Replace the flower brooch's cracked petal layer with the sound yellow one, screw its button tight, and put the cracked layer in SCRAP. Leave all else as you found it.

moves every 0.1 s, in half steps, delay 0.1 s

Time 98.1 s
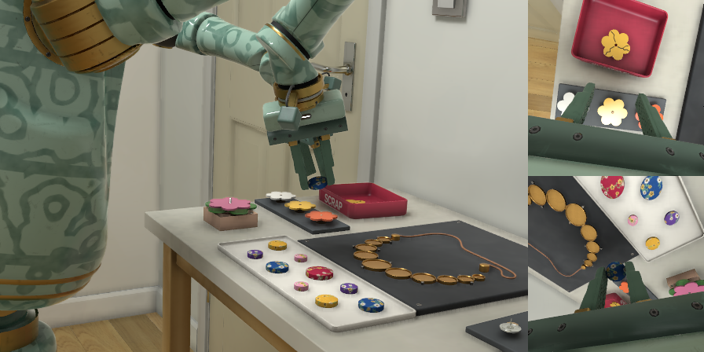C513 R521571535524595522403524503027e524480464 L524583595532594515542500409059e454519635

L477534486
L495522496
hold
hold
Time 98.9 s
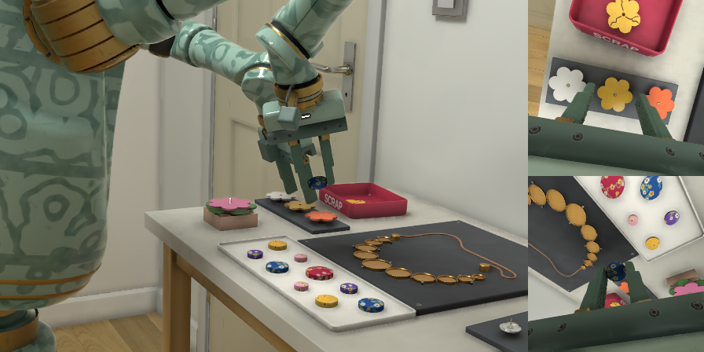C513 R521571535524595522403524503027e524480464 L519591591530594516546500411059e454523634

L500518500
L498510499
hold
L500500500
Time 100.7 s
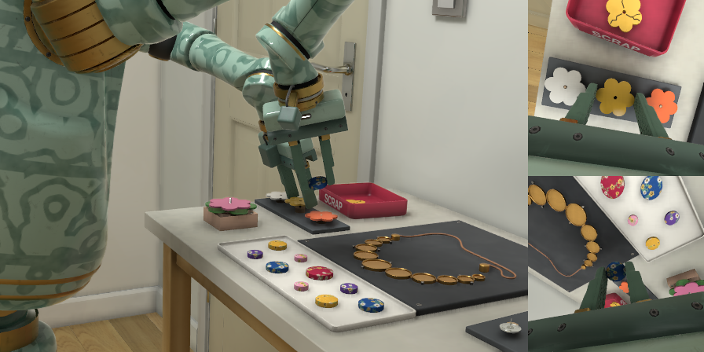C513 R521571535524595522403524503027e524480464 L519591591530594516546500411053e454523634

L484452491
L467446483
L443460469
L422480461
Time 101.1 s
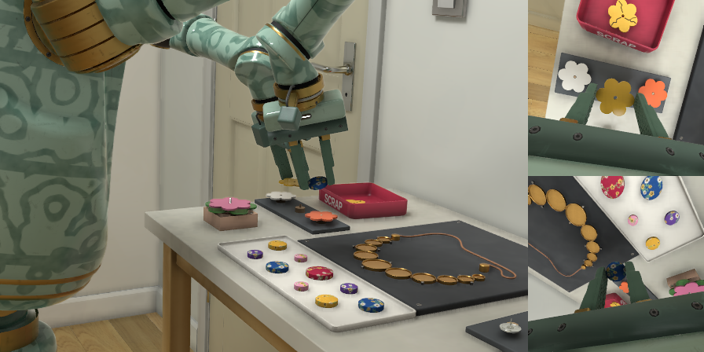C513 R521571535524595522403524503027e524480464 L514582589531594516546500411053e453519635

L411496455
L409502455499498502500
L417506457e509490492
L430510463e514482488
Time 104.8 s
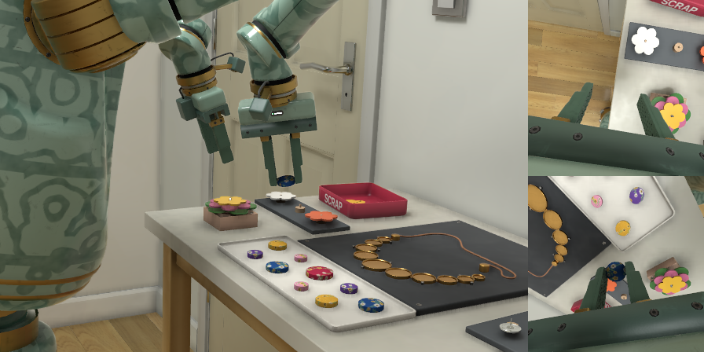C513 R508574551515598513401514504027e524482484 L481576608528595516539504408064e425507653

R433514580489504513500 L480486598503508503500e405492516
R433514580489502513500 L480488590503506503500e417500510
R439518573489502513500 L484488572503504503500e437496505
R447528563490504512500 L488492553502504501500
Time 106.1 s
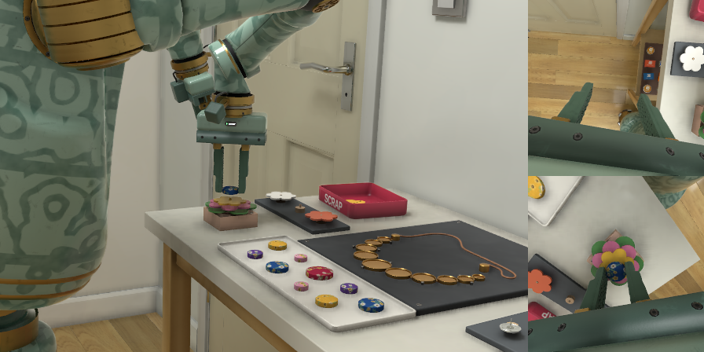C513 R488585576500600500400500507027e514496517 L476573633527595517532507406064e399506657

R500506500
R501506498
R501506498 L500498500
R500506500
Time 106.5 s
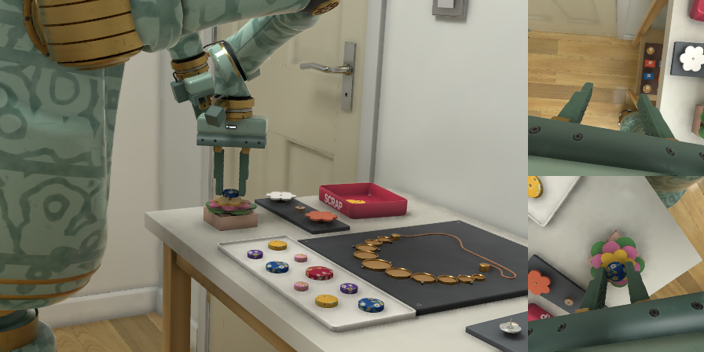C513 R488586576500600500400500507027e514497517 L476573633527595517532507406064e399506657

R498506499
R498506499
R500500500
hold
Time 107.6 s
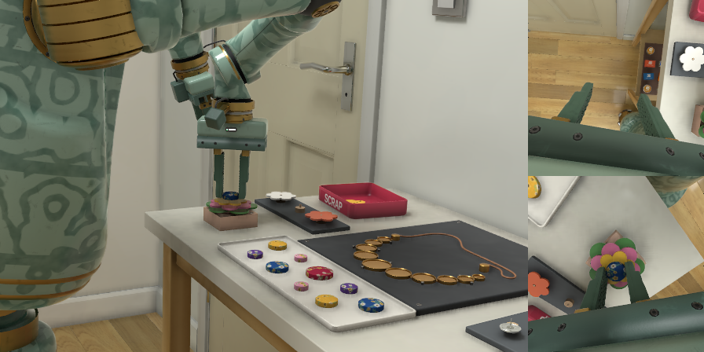C513 R488587576500600499400500508027e514498517 L476573633527595517532507406064e399506657

R500500500500538500500
R500500500500552500500
R500500500500576500500
R500500500501596498500
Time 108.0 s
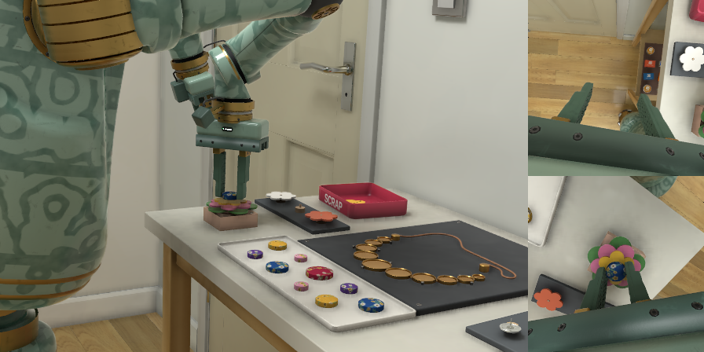C513 R488587576500600499408500538027e514498517 L476573633527595517532507406064e399506657

R500500500501606498500
R500500500500608500500
R500500500502608501500
R500500500500608500500
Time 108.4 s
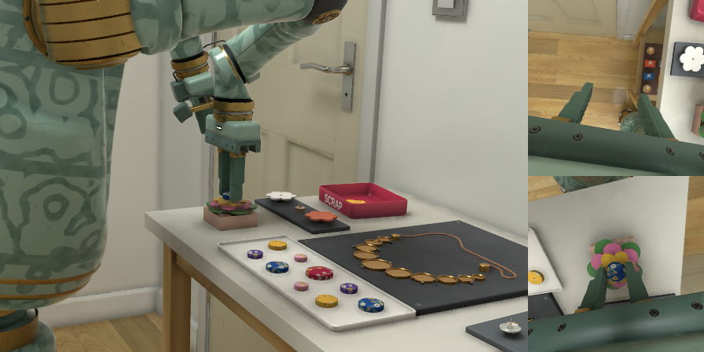C513 R488587576500600499459501591027e515500517 L476573633527595517532507406064e399506657

R500500500501608498500
R500500500501608498500
R498500499500608500500
R501500498500608500500
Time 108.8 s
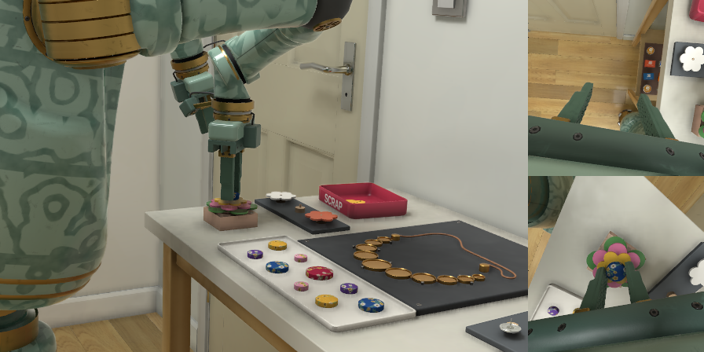C513 R488587576500600500535500594027e516502516 L476573633527595517532507406064e399506657

R499500497500608500500e506520494
R499500497500608500500
R498500499500608500500
R498500499500608500500
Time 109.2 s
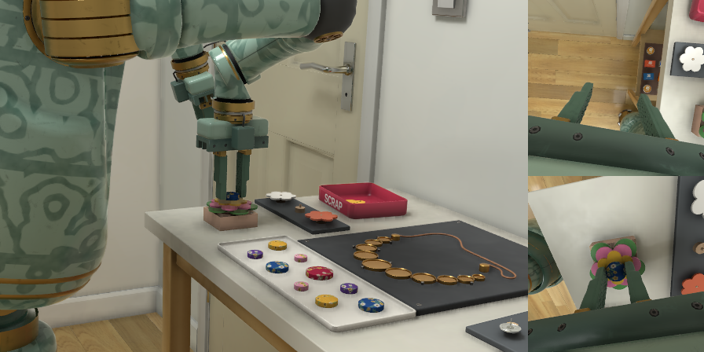C513 R488587576500600500594500534027e517506514 L476573633527595517532507406064e399506657

R498500499500608500500
R498500499500608500500
R498500499500608500500
R498500499500608500500
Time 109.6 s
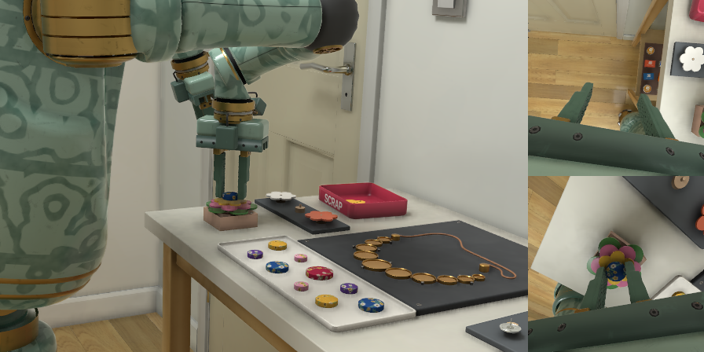C513 R488587576500600499595500467027e518509514 L476573633527595517532507406064e399506657

R498500499500608500500e505530491
R499500497500608500500
R498500499500608500500
R498500499500608500500
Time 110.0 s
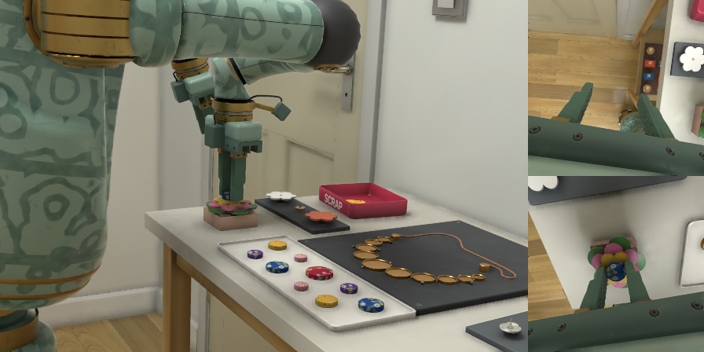C513 R488587576500600500544500410027e518514512 L476573633527595517532507406064e399506657

R498500499500608500500
R498500499500610500500
R498500499500610500500
R498500499500606500500
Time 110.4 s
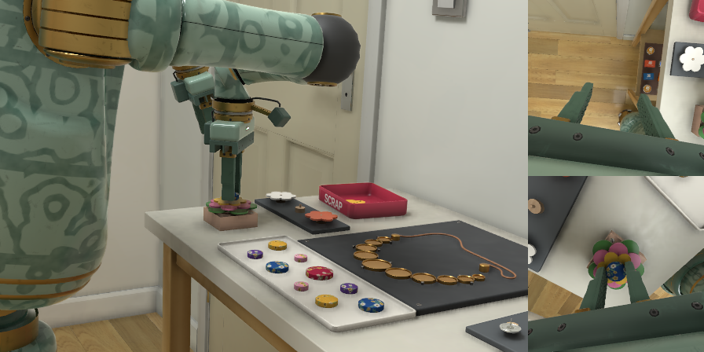C513 R488587576500600499468499405027e518520511 L476573633527595517532507406064e399506657

R498500499502606501500
R498500499502608501500
R498500499500608500500
R498500499500600500500
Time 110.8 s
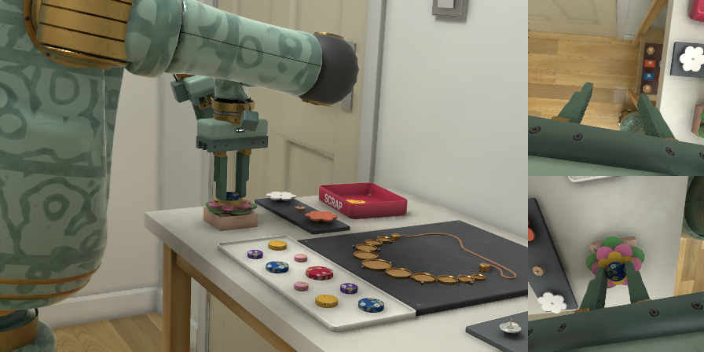C513 R488587575500600500411500454027e518526510 L476573633527595517532507406064e399506657

R498500499500564500500
R498500499500526500500
hold
hold
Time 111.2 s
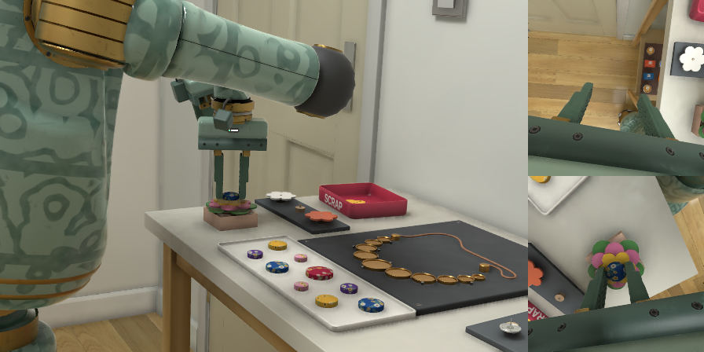C513 R488587575500600500400500491027e517530509 L476573633527595517532507406064e399506657

R500500500500488500511
R500500500500476500500
R500498500500462500500
R498496499500448500500
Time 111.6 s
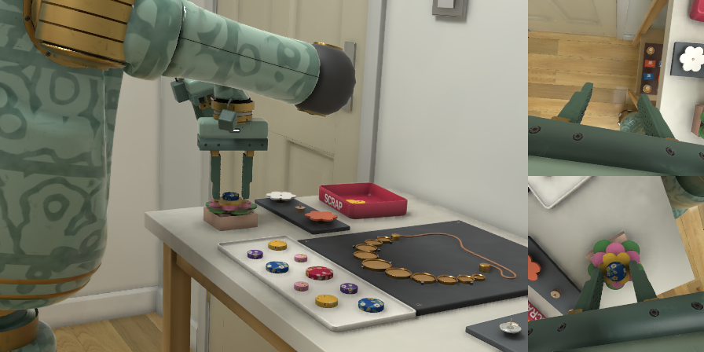C513 R488587576500600500403500476038e518528510 L476573633527595517532507406064e399506657

R498498499500424500500
R498498499500404500500
R500498500500392500500
R500498500500390500500
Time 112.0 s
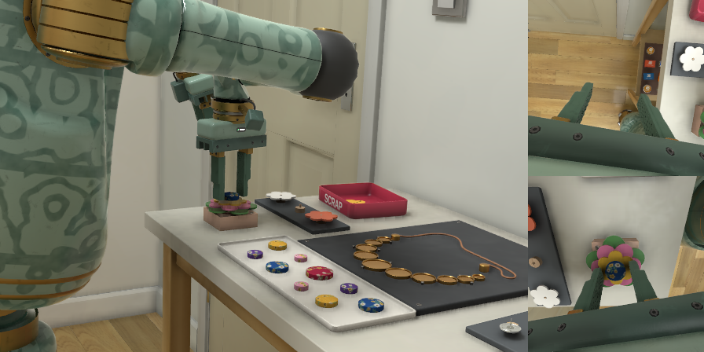C513 R488587576500600500437500423038e518523510 L476573633527595517532507406064e399506657

R498498499500390500500
R498498499500392500500
R500498500500392500500
R501498498500392500500
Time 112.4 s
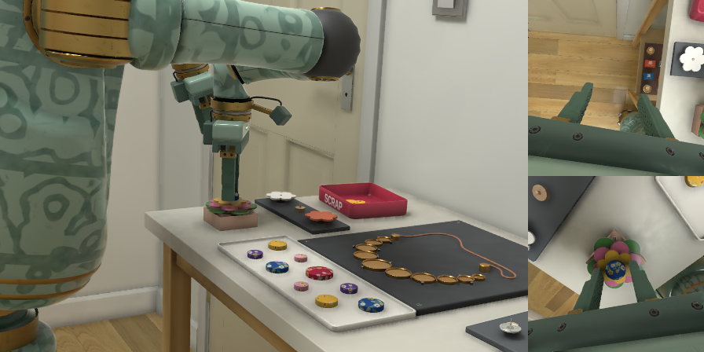C513 R488587576500600500510500400038e518517512 L476573633527595517532507406064e399506657

R501500498500390500500
R498500499500390500500
R500498500500390500500
R498498499500392500500
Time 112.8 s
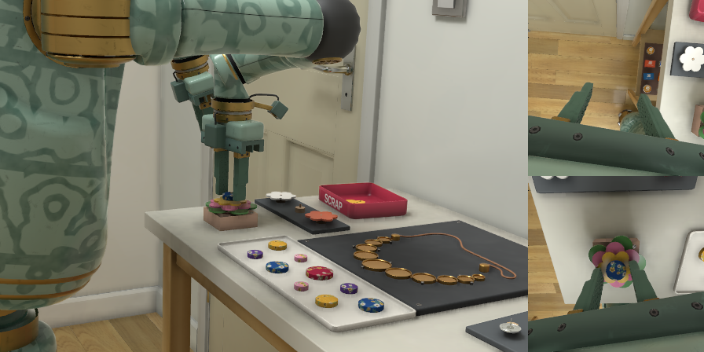C513 R488587576500600500577500437038e518511513 L476573633527595517532507406064e399506657

R500498500500392500500
R498500499500390500500
R500498500500392500500
R500498500500390500500
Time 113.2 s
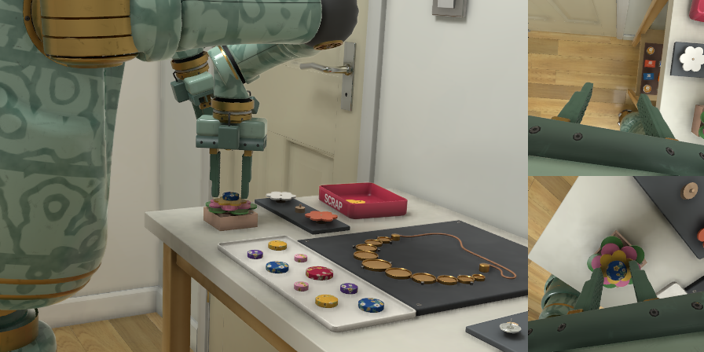C513 R488587576500600500600500510038e517507514 L476573633527595517532507406064e399506657

R500498500500392500500
R499500497500390500500
R499498497500390500500
R498500499500392500500
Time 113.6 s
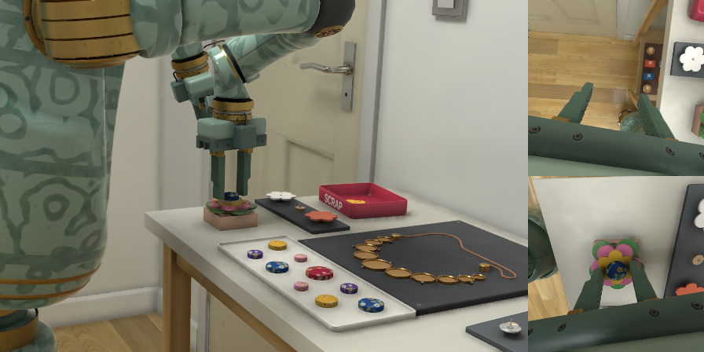C513 R488587575500600500563500577038e516503515 L476573633527595517532507406064e399506657

R500498500500392500500
R500498500498392499500
R500498500498392499500
R500500500500392500500
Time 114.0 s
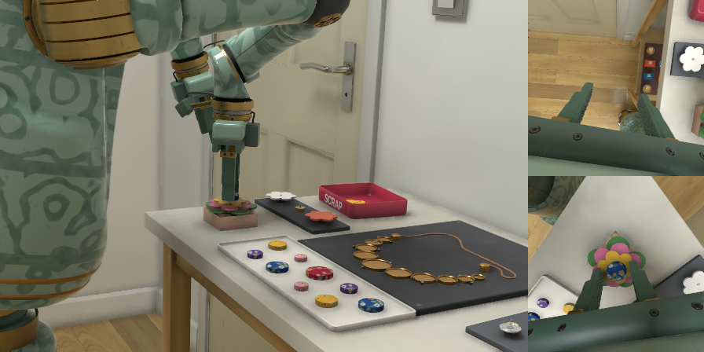C513 R488587576501600500491500600038e515500516 L476573633527595517532507406064e399506657

R498500499499392502500
R498500499499390502500
R498500499500390500500
R500500500500390500500
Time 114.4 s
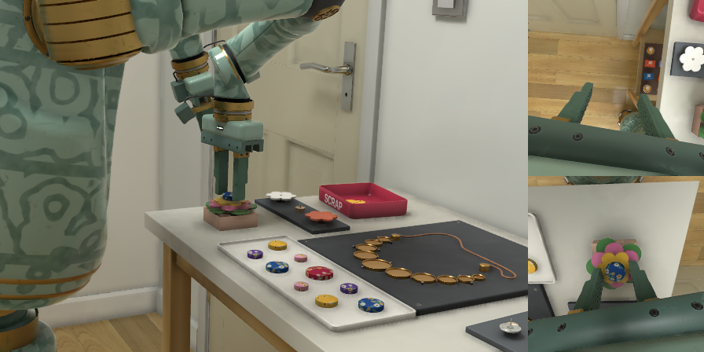C513 R488587576500600500430500571038e514499517 L476573633527595517532507406064e399506657

R501500498500392500500
R501500498500398500500
R498500499500434500500
R498500499500474500500
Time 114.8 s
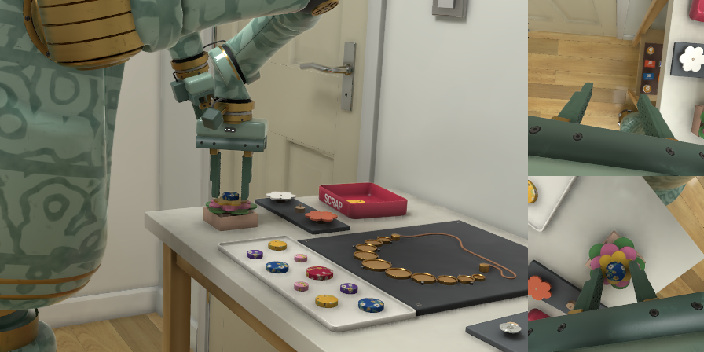C513 R488587576500600500400500505038e514497517 L476573633527595517532507406064e399506657

hold
R500498500
R500498500500504500485
R500498500500512500500
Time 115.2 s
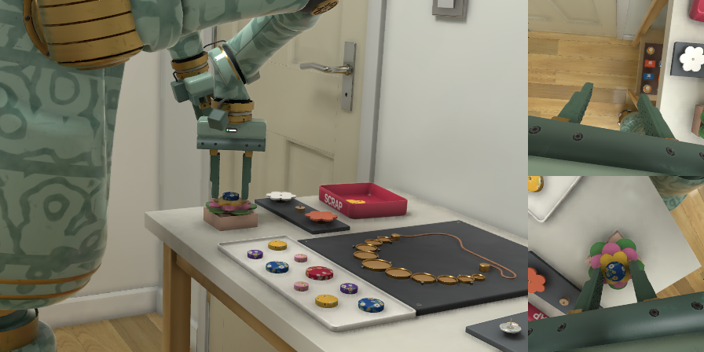C513 R488587576500600500400500501027e513497517 L476573633527595517532507406064e399506657

R498500499500522500493
R498500499500538500500
R498500499500554500500
R498500499500576500500
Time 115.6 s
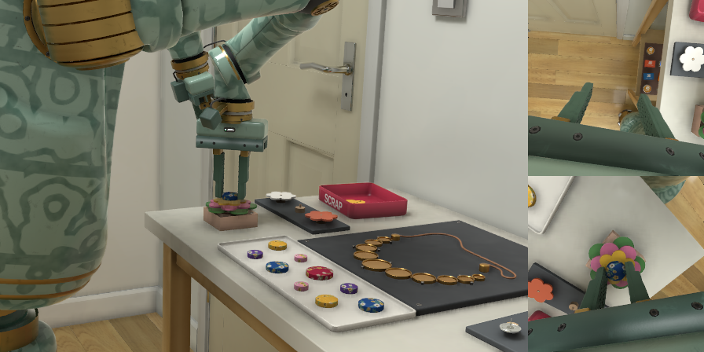C513 R488587576500600500404500527027e514497517 L476573633527595517532507406064e399506657

R498500499500594500500e505514497
R498500499500604500500
R498500499500608500500
R498500499500610500500
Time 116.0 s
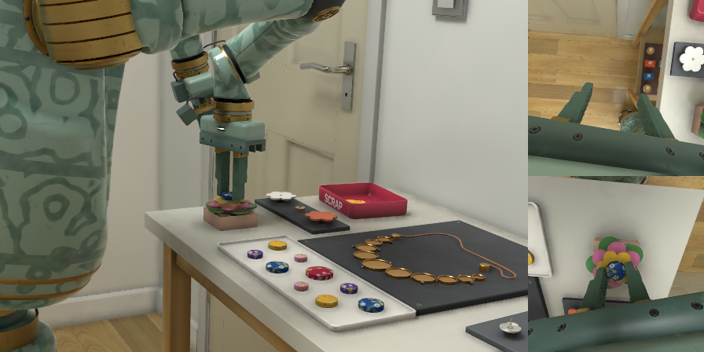C513 R488587576500600499437501577027e514499517 L476573633527595517532507406064e399506657

R498500499502610501500
R496500499502608501500
R496500499500608500500
R496500499500608500500
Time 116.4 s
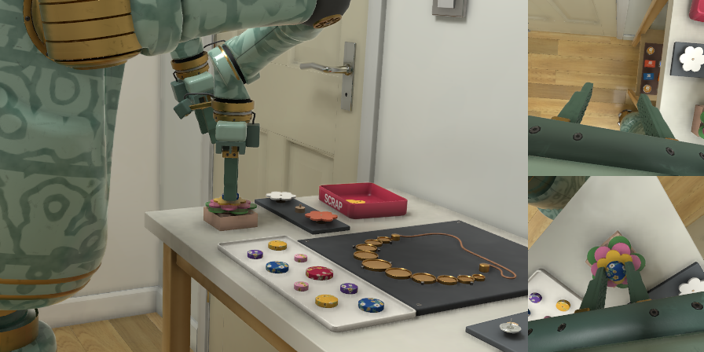C513 R488587576501600500520500598027e515501516 L476573633527595517532507406064e399506657

R498500499500608500500
R498500499501608503500
R498500499501608503500e509526490
R496500499500608500500
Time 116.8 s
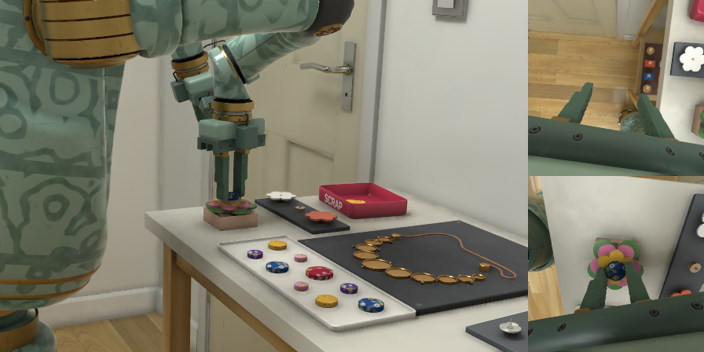C513 R488587576500600500577500564027e516504515 L476573633527595517532507406064e399506657

R496500499500608500500
R496500499500608500500
R498500499502610501500
R498500499500610500500
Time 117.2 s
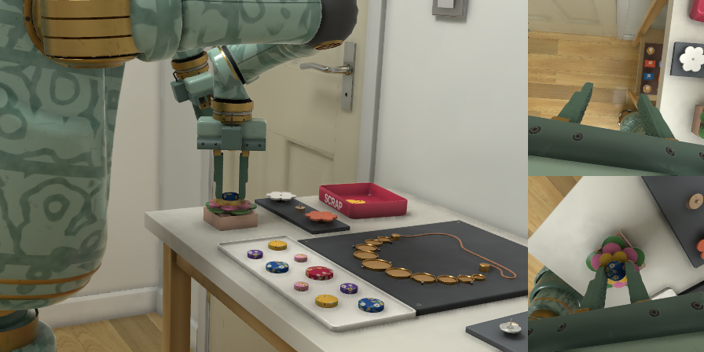C513 R488587576501600500598499482027e518509514 L476573633527595517532507406064e399506657

R498500499499608502500
R498500499499608502500
R498500499502608501500
R496500499502608501500
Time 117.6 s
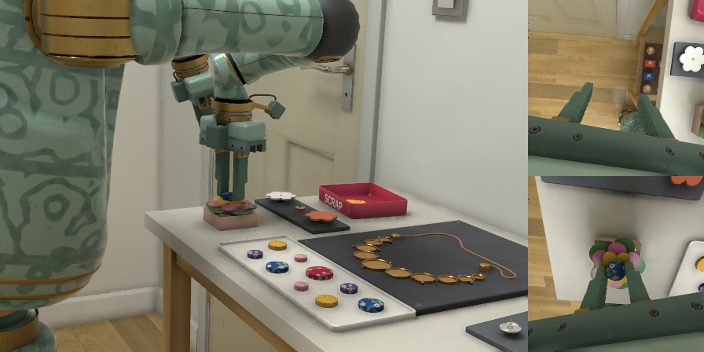C513 R488587576500600499565499424027e518512513 L476573633527595517532507406064e399506657

R496500501500608500500
R497500501500608500500
R498500499500608500500
R498500499502608501500
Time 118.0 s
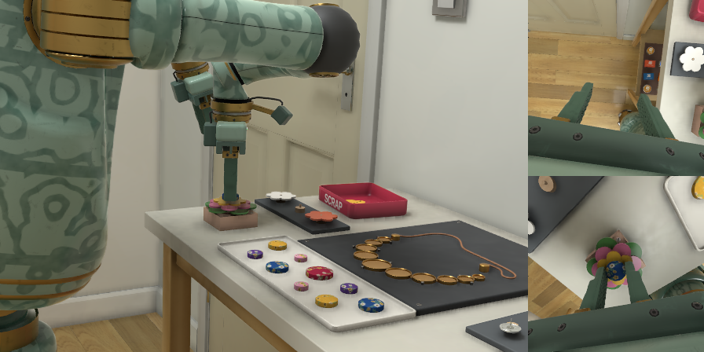C513 R488587576501600499484500401027e518518512 L476573633527595517532507406064e399506657

R498500499502608501500
R498500499502608501500e498538493
R498500499499608502500
R498500499499608502500
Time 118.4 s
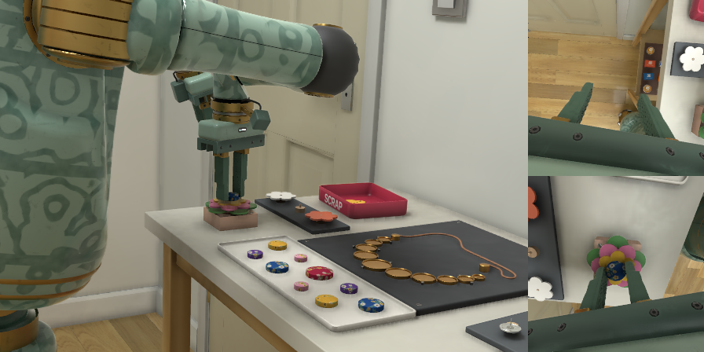C513 R488587576501600500425500434027e518523511 L476573633527595517532507406064e399506657

R498500499500602500500
R498500499500564500500
R498500499500524500500
hold
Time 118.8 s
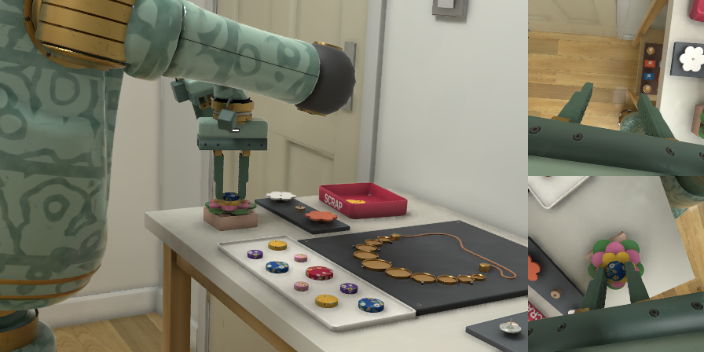C513 R488587576500600499401500485027e517529510 L476573633527595517532507406064e399506657

hold
R498500499500488500511
R498500499500476500500
R498498499500462500500
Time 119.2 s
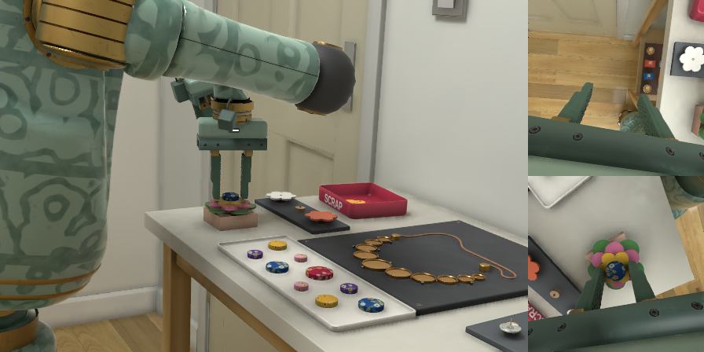C513 R488588576500600499402500480038e517529510 L476573633527595517532507406064e399506657

R498498499500448500500
R500496500500424500500
R500496500500404500500
R501498498500396500500
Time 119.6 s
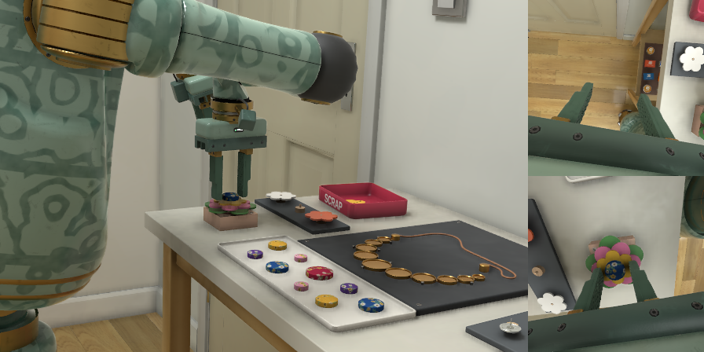C513 R488587576500600499420500440038e518525510 L476573633527595517532507406064e399506657

R501500498500394500500
R500498500499392502500
R500498500499392502500
R498498499500392500500
